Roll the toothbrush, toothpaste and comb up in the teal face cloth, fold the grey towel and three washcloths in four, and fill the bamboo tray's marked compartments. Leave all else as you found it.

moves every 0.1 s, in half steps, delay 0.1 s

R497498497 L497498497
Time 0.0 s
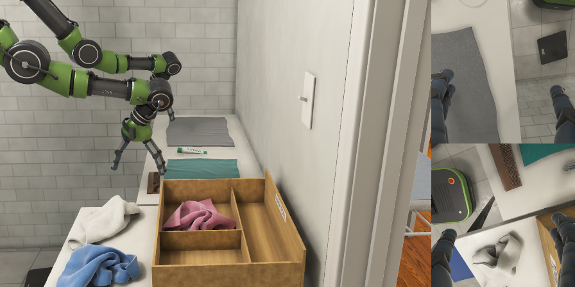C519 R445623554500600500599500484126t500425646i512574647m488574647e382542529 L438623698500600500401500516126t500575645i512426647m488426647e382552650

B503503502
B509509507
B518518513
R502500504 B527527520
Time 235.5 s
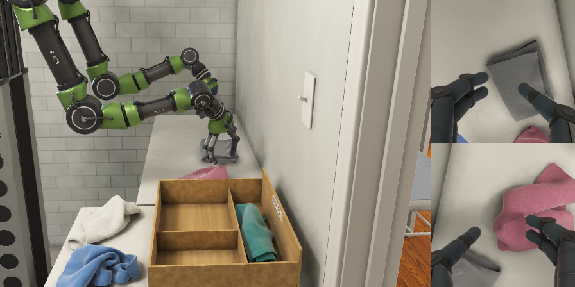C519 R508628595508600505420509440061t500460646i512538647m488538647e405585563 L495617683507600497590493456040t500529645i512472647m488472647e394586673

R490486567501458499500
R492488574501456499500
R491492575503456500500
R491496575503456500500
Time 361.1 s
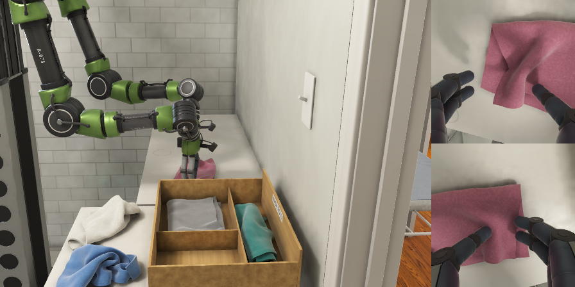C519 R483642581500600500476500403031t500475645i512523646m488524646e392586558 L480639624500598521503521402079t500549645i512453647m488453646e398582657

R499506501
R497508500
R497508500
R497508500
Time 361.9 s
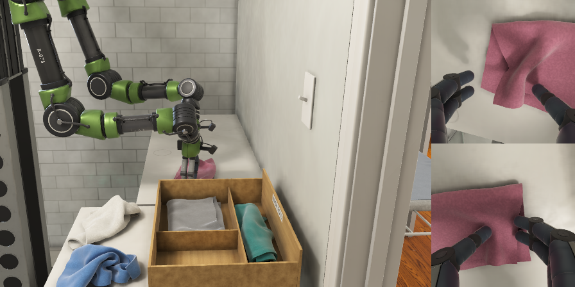C519 R483645581500600500476500403031t500476645i512523646m488524646e392586558 L480639624500598521503521402079t500549645i512453647m488453646e398582657

Rt500499501
hold
hold
hold
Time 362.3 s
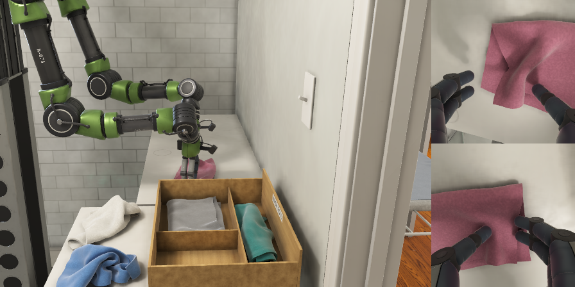C519 R483644581500600500476500403031t500476646i512523646m488524646e392586558 L480639624500598521503521402079t500549645i512453647m488453646e398582657

Ri500501501
L497500500
L497506500
L497510503499498501500
L496508507499496501500
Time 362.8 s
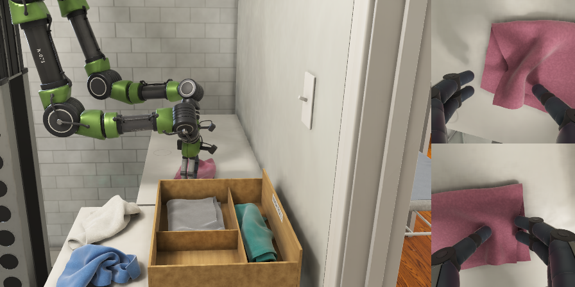C519 R483644581500600500476500403031t500475646i512523647m488524646e392586558 L480640624500598521503521402079t500549645i512453647m488453646e398582657

L494504516500494500500
Rt500499499 L489500527500492500500
L486500539500492500500
L484500545500492500500
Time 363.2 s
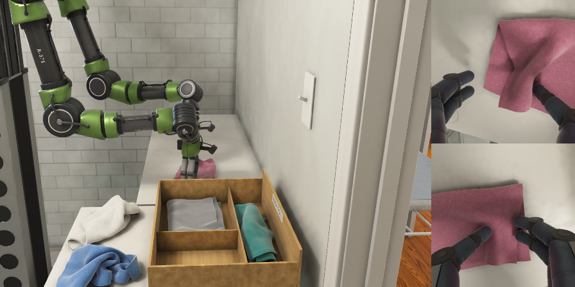C519 R483644581500600500476500403031t500475645i512523647m488524646e392586558 L479641627498598521507521402080t500549645i512453647m488453646e396582658

L485500546500492500500
L485498543500492500500
Rt500502500i500497500m500498500 L485498540500492500500
Rt500505499i500495499m500495499 L486498539501492499500
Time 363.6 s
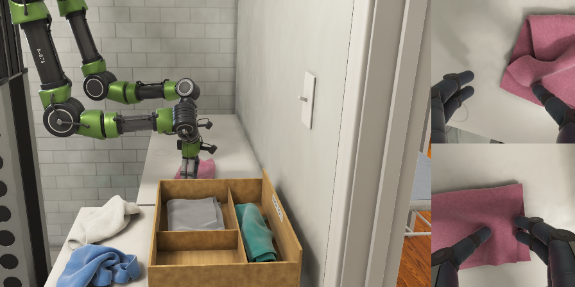C519 R483644581500600500476500403031t500475645i512523647m488524646e392586558 L477641635497598520512520403080t500549645i512453647m488453646e393584661

Rt500507498i500493498m500494498 L485500538501492499500
Rt500505499m500495499 L488500535
Rt500502500i500498500m500498500 L487500532500496500500
Rt500499501m500500501 L489498527500496500500
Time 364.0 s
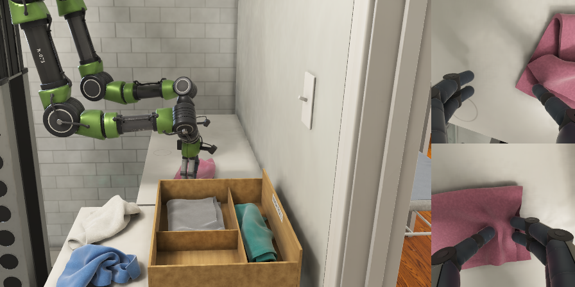C519 R483644581500600500476500403020t500481644i512517645m488518645e392586558 L475641641497598520516520403080t500549645i512453647m488453646e389585663

Rm500501501 L491498522
L494498513
Rt500499501i500501501
R500500500
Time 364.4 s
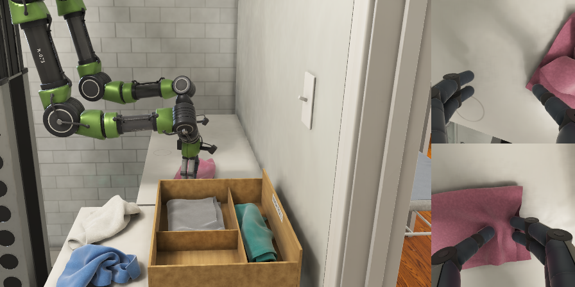C519 R483644581500600500476500403021t500480644i512517646m488519646e392586558 L473641644497598520517520404080t500549645i512453647m488453646e387585664

hold
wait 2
L501486499501494501500
L503474500501486501500
L506466497500480500500
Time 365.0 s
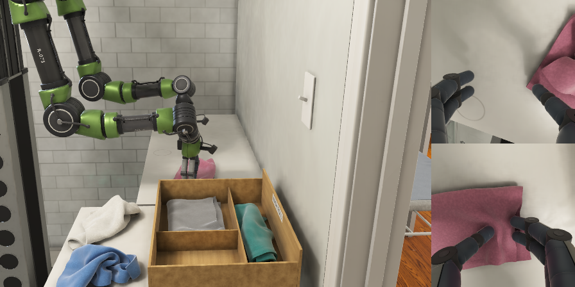C519 R483644581500600500476500403022t500479645i512518646m488519646e392586558 L474640644496598521519521404080t500549645i512453647m488453646e387585664

L505466494500476500500
L511470488500472500500
L515474481500468500500
L520480472500464500500
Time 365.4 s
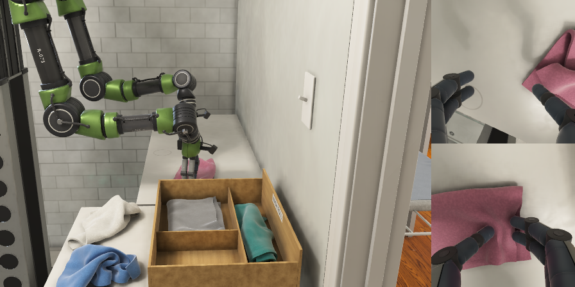C519 R483644581500600500476500403022t500479645i512518646m488519646e392586558 L475635643493598520533521408080t500549645i512453647m488453646e388585663

L521482465500460500500
L525484461500458500500
L528486458500458500500
L526490459499458499500
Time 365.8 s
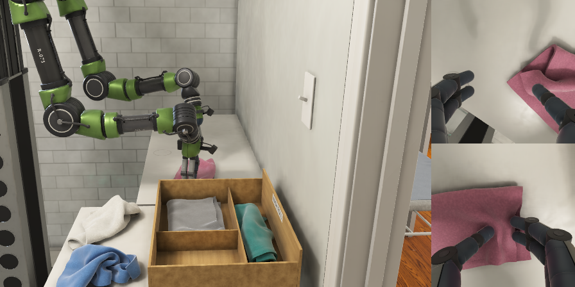C519 R483644581500600500476500403022t500479645i512518646m488519646e392586558 L479632637488598518553521418080t500549645i512453647m488453646e392584661

L526496462499458499500
L524510468499456499500
L524524473500458500500
L519534479500464500500
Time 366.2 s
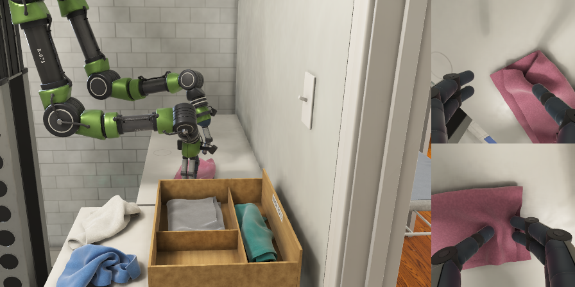C519 R483644581500600500476500403022t500479645i512518646m488519646e392586558 L484632631484598514572521434080t500549645i512453647m488452646e397582659

L512538487501472499500
L505538494501482499500
L500534497
L499522499
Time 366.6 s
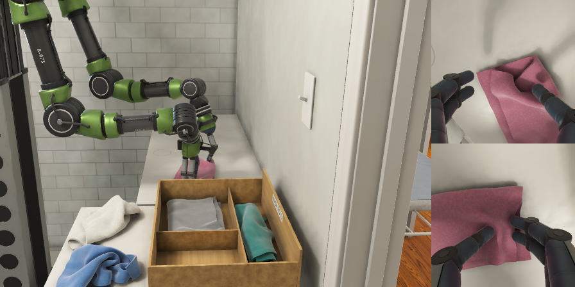C519 R483644581500600500476500403022t500479645i512518646m488519646e392586558 L486639629482598512582522447080t500549645i512453647m488452646e399581657

L497510500499498499500
hold
hold
hold
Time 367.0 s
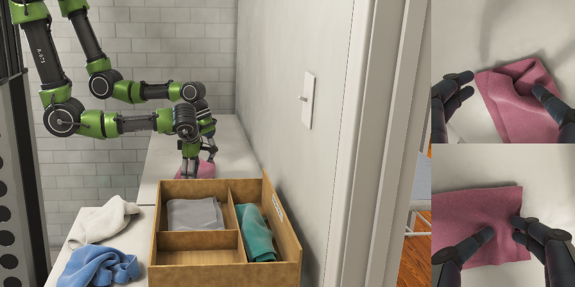C519 R483644581500600500476500403022t500479645i512518646m488519646e392586558 L486641628482598511583521448080t500549645i512453647m488452646e399581657

L493500502
L486500506
L478500510500502500500
L474500511
L469500513
